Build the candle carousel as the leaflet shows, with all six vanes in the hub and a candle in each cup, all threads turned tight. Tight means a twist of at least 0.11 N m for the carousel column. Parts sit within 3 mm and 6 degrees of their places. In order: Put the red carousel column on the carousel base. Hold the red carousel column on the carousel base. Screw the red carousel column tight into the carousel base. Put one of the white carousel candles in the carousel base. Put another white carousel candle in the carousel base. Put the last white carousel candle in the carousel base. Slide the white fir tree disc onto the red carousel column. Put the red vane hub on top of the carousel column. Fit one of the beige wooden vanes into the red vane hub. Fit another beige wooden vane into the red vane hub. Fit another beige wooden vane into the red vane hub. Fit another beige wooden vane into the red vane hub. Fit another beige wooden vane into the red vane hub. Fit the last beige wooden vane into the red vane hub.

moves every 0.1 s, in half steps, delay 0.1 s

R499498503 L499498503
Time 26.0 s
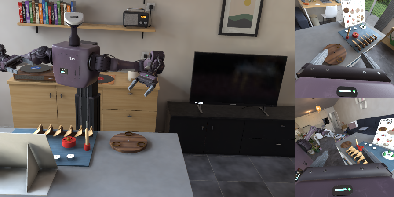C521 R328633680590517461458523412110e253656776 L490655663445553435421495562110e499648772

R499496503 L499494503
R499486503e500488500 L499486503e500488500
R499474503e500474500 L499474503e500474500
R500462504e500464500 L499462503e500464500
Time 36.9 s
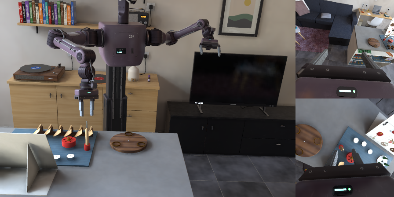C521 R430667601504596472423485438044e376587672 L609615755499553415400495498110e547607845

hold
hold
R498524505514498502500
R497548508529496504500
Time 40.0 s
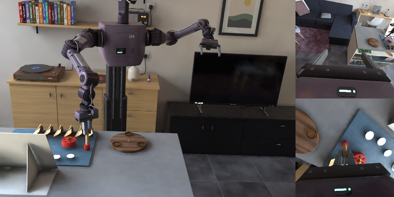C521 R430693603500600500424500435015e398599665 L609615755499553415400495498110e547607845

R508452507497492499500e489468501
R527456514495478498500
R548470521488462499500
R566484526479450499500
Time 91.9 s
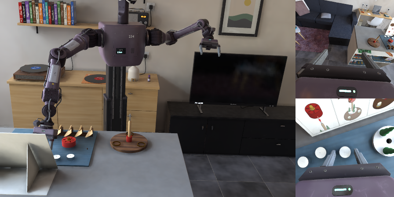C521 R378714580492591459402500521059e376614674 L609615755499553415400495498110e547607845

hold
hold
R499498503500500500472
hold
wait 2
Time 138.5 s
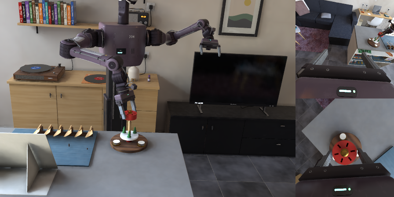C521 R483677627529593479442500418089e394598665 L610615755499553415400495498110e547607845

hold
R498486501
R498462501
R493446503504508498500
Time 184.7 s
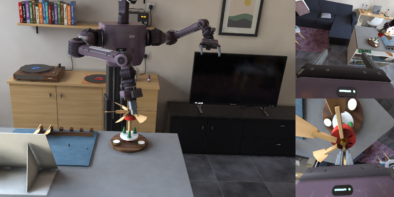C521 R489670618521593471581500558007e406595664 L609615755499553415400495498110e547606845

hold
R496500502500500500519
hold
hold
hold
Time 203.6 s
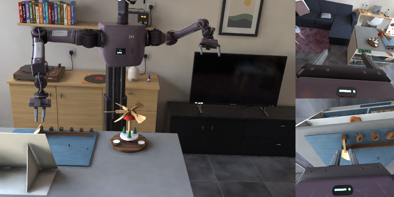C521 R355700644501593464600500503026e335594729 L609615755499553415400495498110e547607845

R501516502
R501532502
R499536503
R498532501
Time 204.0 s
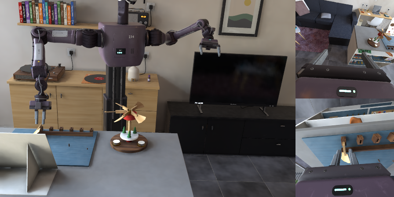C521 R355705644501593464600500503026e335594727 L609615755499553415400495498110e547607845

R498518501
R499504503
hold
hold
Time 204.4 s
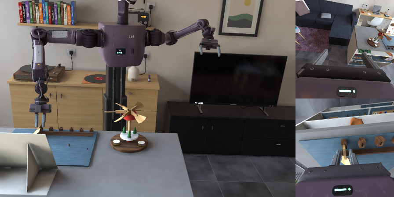C521 R355709644501593464600500503026e336595724 L609615755499553415400495498110e547607845

R501498502500502500474
R500500500
hold
hold
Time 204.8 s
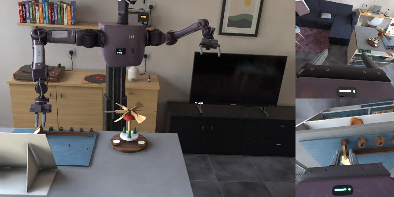C521 R355709644501593464600500502022e336595724 L609615755499553415400495498110e547607845

hold
hold
R499494503
R499474503
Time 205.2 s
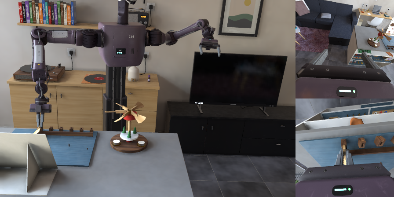C521 R355709644501593464600500502007e336595724 L609615755499553415400495498110e547607845

R503452501500498500500
R519438498500492500500e494498529
R540434496500486500500e495504522
R565432493500480500500
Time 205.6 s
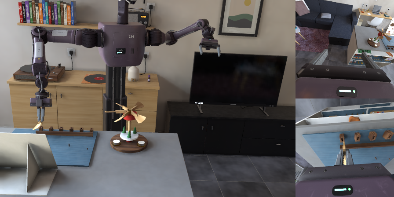C521 R358698644503593464600500507007e335594729 L609615755499553415400495498110e547607845

R586430490500472500500
R594428488501468502500
R596430487500468500500
R594430488500470500500
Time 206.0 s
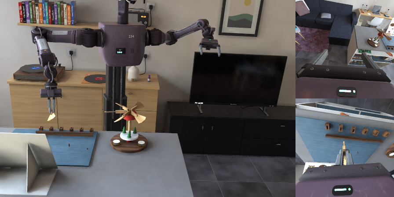C521 R377682641510593465596500528007e335594728 L609615755499553415400495498110e547607845

R594428488502470499500
R594430488502468499500
R594430488500468500500
R597436489500468500500
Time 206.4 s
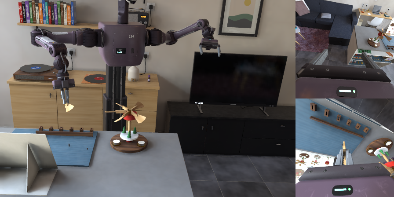C521 R398666638518593469587500550007e338595717 L609615755499553415400495498110e547607845

R601442489500466500500
R606450489500464500500
R610460489499464498500e549486418 Le500500500
R612472488499462498500e557482421
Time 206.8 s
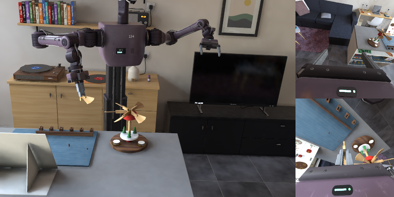C521 R421654635525593475570500571007e345594700 L609615755499553415400495498110e547607845

R614482487500462500500
R615492489500462500500
R615498489499462498500e579482433
R615500489499462498500e584476439
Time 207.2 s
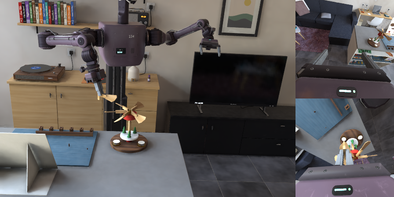C521 R447651632531594484546500589007e360591683 L609615755499553415400495498110e547607845

R614498487499460498500e593480444
R613504490499460498500e604488450
R610512489499462498500e604494459
R604526490499466498500
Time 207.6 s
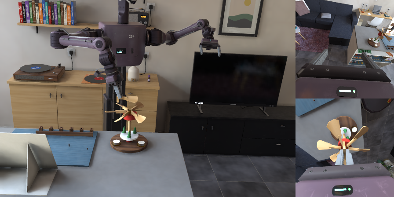C521 R473652630535593494517500598007e381587670 L609615755499553415400495498110e547607845

R590536490498468501500
R567540492497476499500
R543538497499486498500
R516522501499494498500
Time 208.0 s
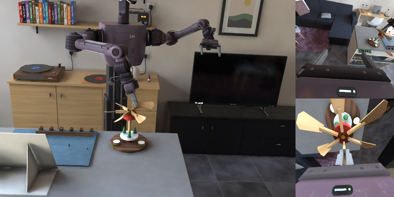C521 R492661627535593502496500600007e402588664 L610615755499553415400495498110e547607845

R499506503500498500500
hold
R496498502
hold
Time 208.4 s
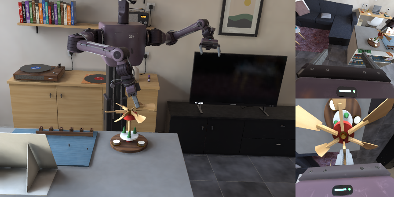C521 R493662627536593502494500600007e405590664 L609615755499553415400495498110e547607845

R498502501
R496506502
R495506503
R494504501
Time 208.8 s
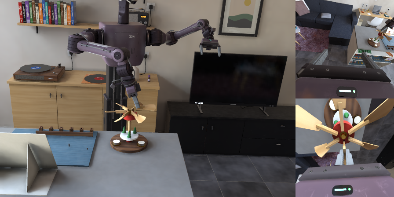C521 R494663627535594502494500600007e405590664 L610615755499553415400495498110e547607845

R496504502
R496504502
R498504501
R498504501
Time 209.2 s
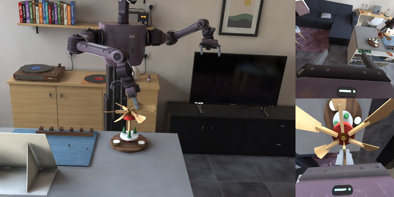C521 R493665627535593502494500600007e405591664 L609615755499553415400495498110e547607845

R496504502
R496506502
R496508502
R496510502
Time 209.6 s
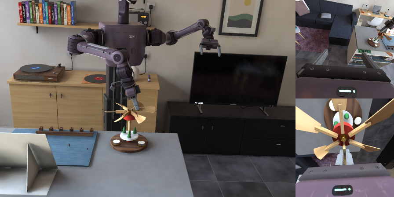C521 R493666627535593502494500600007e405591664 L609615755499553415400495498110e547607845

R496510502
R496508502
R498508501
R498508501499502498500
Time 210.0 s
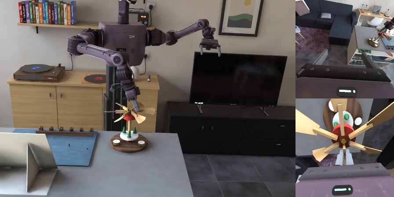C521 R493668627536593502494500600007e405592664 L609615755499553415400495498110e547607845

R498506501499506498500
R497504499500508500500
hold
R496500502
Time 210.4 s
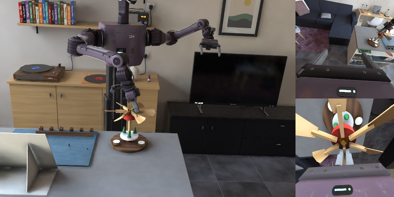C521 R493670627536593501498500600007e405594664 L609615755499553415400495498110e547607845

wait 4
R495500503
R492500502
hold
hold
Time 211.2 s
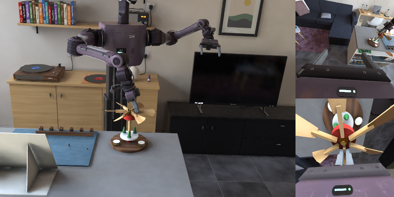C521 R493670627536593501498500600007e404594664 L610615755499553415400495498110e547607845

R495500503500500500519
hold
hold
hold
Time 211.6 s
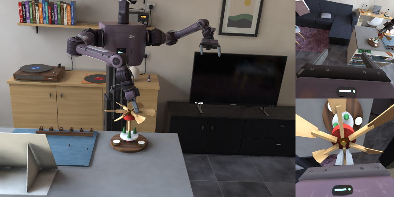C521 R493670627536593501498500600007e404594664 L609615755499553415400495498110e547607845

hold
R498498501
R498496501
R498478501
R497458504
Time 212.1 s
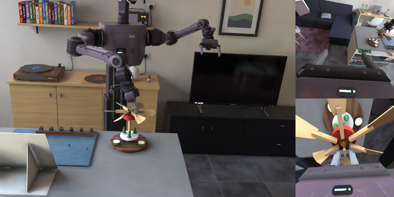C521 R493670627536593501498500600026e404594664 L609615755499553415400495498110e547607845

R487446515
R475442532e471474505
R464440546e455472508
R460438555e448474512
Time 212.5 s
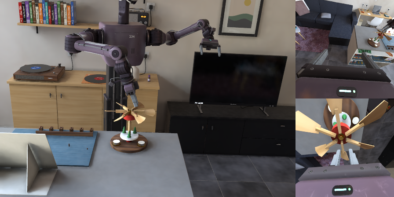C521 R491660630536593501498500600026e400589665 L610615755499553415400495498110e547607845

R462450550
R470462539e469482510
R484480521e486482507
R495494507e501490502
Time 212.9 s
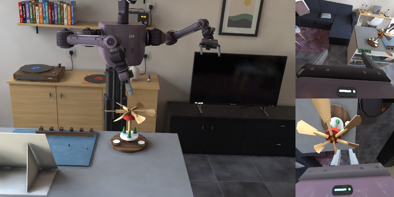C521 R483648640536593500498500600026e389584667 L609615755499553415400495498110e547607845

Re502500499
R498500501500500500500
R495500503
hold
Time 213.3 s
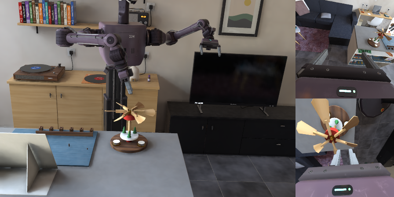C521 R483648641536593501498500600026e389583668 L610615755499553415400495498110e547607845

hold
R498498501
hold
hold
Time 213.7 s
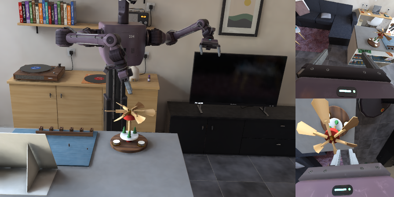C521 R482648641536593501498500600026e389583668 L609615755499553415400495498110e547607845

hold
hold
hold
hold
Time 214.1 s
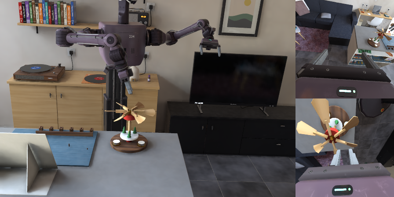C521 R483648641536593501498500600026e389583668 L609615755499553415400495498110e547607845

hold
hold
hold
hold
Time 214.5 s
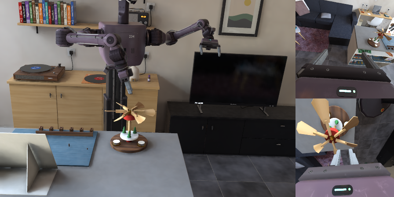C521 R483648641536593501498500600026e389583668 L609615755499553415400495498110e547607845

done
